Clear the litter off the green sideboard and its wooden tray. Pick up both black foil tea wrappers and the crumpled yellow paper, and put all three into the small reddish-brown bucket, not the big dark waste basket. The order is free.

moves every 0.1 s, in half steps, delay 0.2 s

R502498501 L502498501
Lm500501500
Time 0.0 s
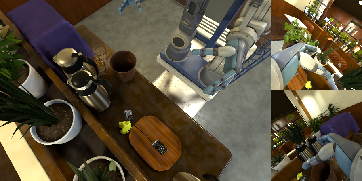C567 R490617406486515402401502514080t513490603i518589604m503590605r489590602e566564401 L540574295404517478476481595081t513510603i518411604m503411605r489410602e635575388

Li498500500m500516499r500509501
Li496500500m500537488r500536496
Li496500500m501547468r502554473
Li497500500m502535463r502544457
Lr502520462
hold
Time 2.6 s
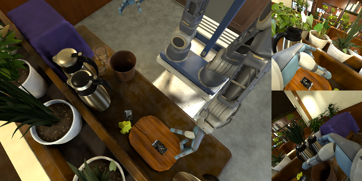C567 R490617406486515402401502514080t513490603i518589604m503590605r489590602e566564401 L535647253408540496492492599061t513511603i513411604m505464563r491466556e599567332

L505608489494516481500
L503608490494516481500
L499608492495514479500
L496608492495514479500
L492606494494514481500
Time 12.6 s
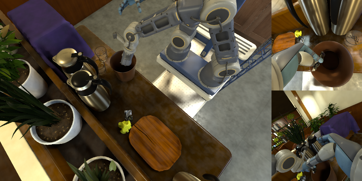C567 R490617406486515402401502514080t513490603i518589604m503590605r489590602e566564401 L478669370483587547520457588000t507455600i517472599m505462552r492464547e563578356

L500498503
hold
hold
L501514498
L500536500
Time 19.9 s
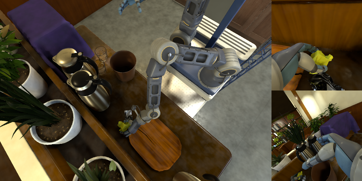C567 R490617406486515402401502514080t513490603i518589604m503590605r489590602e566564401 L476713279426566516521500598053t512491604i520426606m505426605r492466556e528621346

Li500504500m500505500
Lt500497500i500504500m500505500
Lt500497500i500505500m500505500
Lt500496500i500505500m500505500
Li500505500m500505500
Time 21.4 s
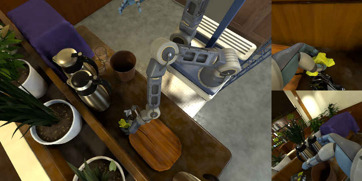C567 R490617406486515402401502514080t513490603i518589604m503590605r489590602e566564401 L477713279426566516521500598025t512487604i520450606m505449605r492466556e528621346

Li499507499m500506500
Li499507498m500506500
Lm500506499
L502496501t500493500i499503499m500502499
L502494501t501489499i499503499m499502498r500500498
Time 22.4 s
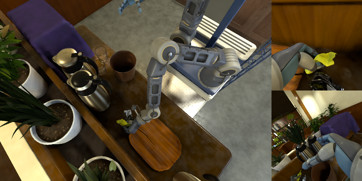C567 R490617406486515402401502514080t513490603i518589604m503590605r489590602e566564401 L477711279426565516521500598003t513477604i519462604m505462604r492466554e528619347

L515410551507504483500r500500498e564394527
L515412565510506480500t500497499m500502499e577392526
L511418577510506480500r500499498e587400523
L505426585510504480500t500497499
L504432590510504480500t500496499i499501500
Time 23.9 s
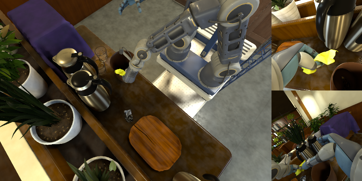C567 R490617406486515402401502514080t513490603i518589604m503590605r489590602e566564401 L480664342467586539523467592000t513474604i519463604m505464604r492464547e573573352

L478522605509504484500t500491498i499503499m499504498
L479526596i498504498
L483524581502502497500
L490514555i498504498
hold
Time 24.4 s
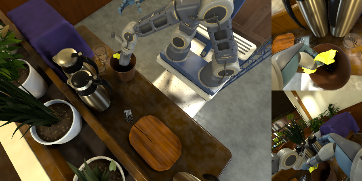C567 R490617406486515402401502514080t513490603i518589604m503590605r489590602e566564401 L475669370481587546520457588000t513473604i520463604m504465604r492464547e562579359

hold
hold
hold
hold
hold
hold
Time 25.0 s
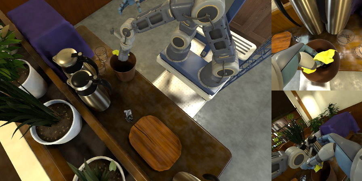C567 R490617406486515402401502514080t513490603i518589604m503590605r489590602e566564401 L473671377482586547520457588000t513473604i519462604m503465604r492464547e560581362

hold
L503522500
L501546498
L500566500
L500572500
L501572498
L503566500
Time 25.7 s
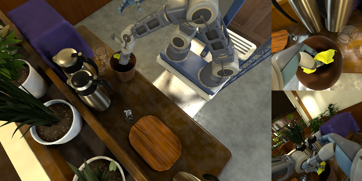C567 R490617406486515402401502514080t513490603i518589604m503590605r489590602e566564401 L473681376482586547520457588000t513473604i519462604m503465604r492464547e556584363

L502554501498500499500
L500542500
L500522500
hold
hold
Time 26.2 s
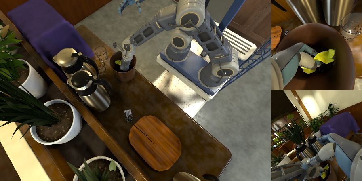C567 R490617406486515402401502514080t513490603i518589604m503590605r489590602e566564401 L473697376483587546520457588000t513473604i519462604m503465604r492464547e549591367

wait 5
L502496501t500495498i500501499m501500499
L503494502t500508501i503484504m502485503r500501503
L503492502t499523501i503466503m501465503r500501504
L502494501t499528501i500462501m501460501r500503506
Li499478499r500502506
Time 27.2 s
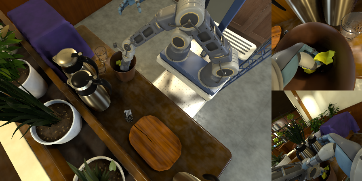C567 R490617406486515402401502514080t513490603i518589604m503590605r489590602e566564401 L473696376482587546520457588008t513476604i521454606m504457606r492465549e549591367

Li498487498m500485498r500501504
hold
Li499496499
hold
L503492500
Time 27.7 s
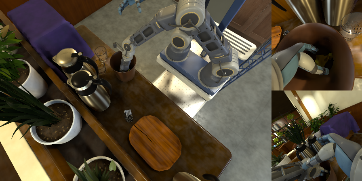C567 R490617406486515402401502514080t513490603i518589604m503590605r489590602e566564401 L473696376482587546520457588068t512501605i520421606m505420605r492467555e549591367

L503464500502500501500
L503434500
L503410492e537460473
L505398484500502503500e545458469
L507400466500506510500e554454467
L513414445498510516500e560456465
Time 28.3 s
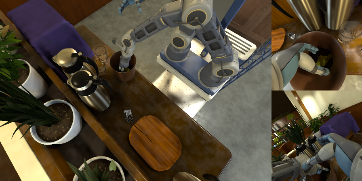C567 R490617406486515402401502514080t513490603i518589604m503590605r489590602e566564401 L473684376482586547520457588069t512501605i520420605m505420605r492467555e554585363

L516438420496512522500
L518464404496514522500
L518488397496514522500
L519506395496514522500
L519520395496514522500
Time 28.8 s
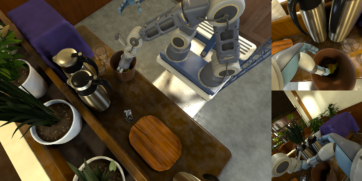C567 R490617406486515402401502514080t513490603i518589604m503590605r489590602e566564401 L476665359473584547534462586069t512501605i520420605m505420605r492467555e569575354

L521530396496514522500
L521538399496514522500
L521544404498514523500
L519550405498514523500
L520556408496514522500e485536408
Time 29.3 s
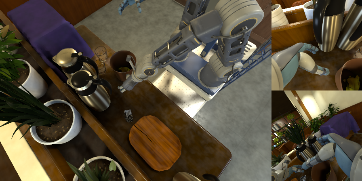C567 R490617406486515402401502514080t513490603i518589604m503590605r489590602e566564401 L480671331463579549552474581069t512501605i520420605m505420605r492467555e573574338

L519562413495514524500e482544413
L518566417498514523500e481556407
L518570417498512523500e483568401
L515574425496512522500
L509580440497510518500
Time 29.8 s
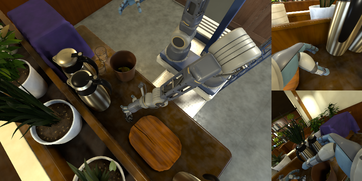C567 R490617406486515402401502514080t513490603i518589604m503590605r489590602e566564401 L484686307454572552566489574069t512501605i520420605m505420605r492467555e569585312

L503580458498508513500
L499568482
L496552499
L496528505
hold
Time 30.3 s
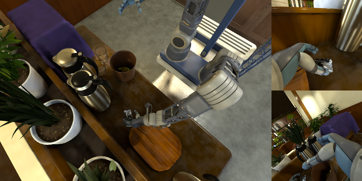C567 R490617406486515402401502514080t513490603i518589604m503590605r489590602e566564401 L486707293449566555573500568069t512501605i520420605m505420605r492467555e564605293

hold
hold
Li500499500m500501500
Lt500502500i498497500m500512498
Lt500506500i495494500m499533484
Lt500508499i494493499m500538469
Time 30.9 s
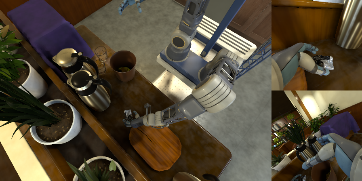C567 R490617406486515402401502514080t513490603i518589604m503590605r489590602e566564401 L485710294449566555573500568069t512501605i520420605m505421605r492467555e562608292

Lt501507498i495495498m501527464
Lm501512476
hold
Lt500501500m500501494
hold
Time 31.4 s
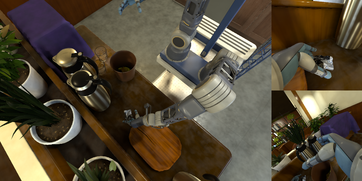C567 R490617406486515402401502514080t513490603i518589604m503590605r489590602e566564401 L485710294449566555573500568059t513510603i513414605m505463567r492467555e562608292

hold
hold
L491506509t500493501i500505500
L482514514t500489501i500505500
L483520513t500492501i500503500
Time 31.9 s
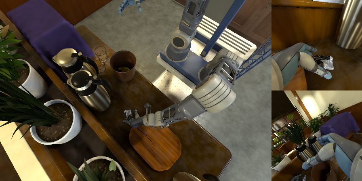C567 R490617406486515402401502514080t513490603i518589604m503590605r489590602e566564401 L485710294449566555573500568059t513511603i513415605m505463562r492467555e562608292

L489520509t500495500i500499499
L495514506i500497498
Li500496498
Lt500496501i500495499
Lt500492501i499500500m500500498r500499499
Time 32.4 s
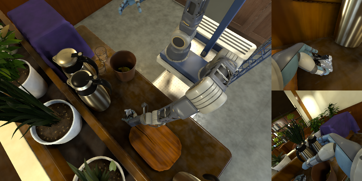C567 R490617406486515402401502514080t513490603i518589604m503590605r489590602e566564401 L482715296449566555573500568045t513500604i513423607m505463562r492467555e558612292

Lt499500500i500497498m500501500r500499500
Li500498499r500500501
Lt500499499i500498498m500500501
Li500497499
Lt500496500i500497498
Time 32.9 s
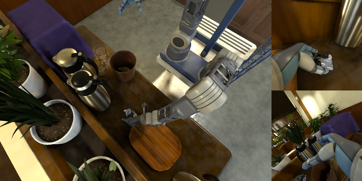C567 R490617406486515402401502514080t513490603i518589604m503590605r489590602e566564401 L482715296449566555573500568041t513496604i513423607m505464562r492466556e558612292

Lt500495500i500495498
Li500492498
Lt500496500
Lt500496500
hold
Lt500497500
Lt500497500
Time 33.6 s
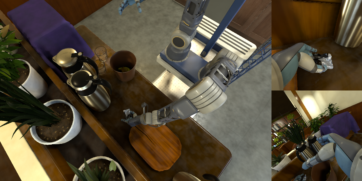C567 R490617406486515402401502514080t513490603i518589604m503590605r489590602e566564401 L482715296449566555573500568037t513489604i513417606m505463562r492466556e558612292

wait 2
Lt500502500i499500500
Lt500497499i500506501m500500499r500500499
Lt500499500i500503500m501500500
Lm500500501
Lt500499500i500501499m500500501
Li500502499r500500501
Lt500498500i500503499
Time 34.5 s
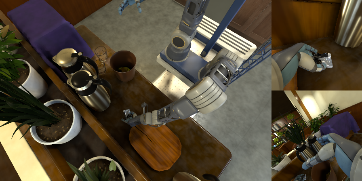C567 R490617406486515402401502514080t513490603i518589604m503590605r489590602e566564401 L482715296449566555573500568031t513485604i513420606m505463563r492466555e558612292

Lt500498500i500505500
Li500506500
Lt500498500i500507500
Lt500498500i500506500
Lt500498500i500506500
Lt500501500i500505500
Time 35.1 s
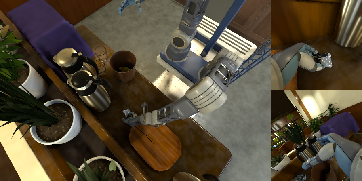C567 R490617406486515402401502514080t513490603i518589604m503590605r489590602e566564401 L482715296449566555573500568023t513482604i513430605m505463563r492466556e558612292

Lt500503500i500505500
Li500505500
Li500504500
Li500505500
Li500504500
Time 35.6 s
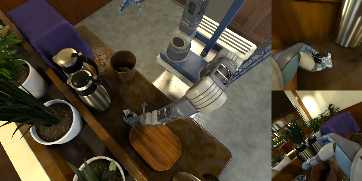C567 R490617406486515402401502514080t513490603i518589604m503590605r489590602e566564401 L482715296449566555573500568021t513484604i513438605m505463563r492466556e558612292

Li500504500
Li500504500
Li500504500
Li500504500
Li500504500
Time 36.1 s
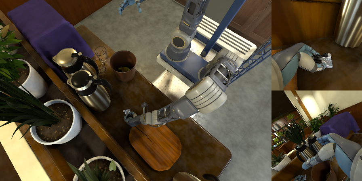C567 R490617406486515402401502514080t513490603i518589604m503590605r489590602e566564401 L482715296449566555573500568019t513484604i513443605m505463563r492466556e558612292

Li500505500
Li500505500
Li501505500
Li501505500
Li501505500
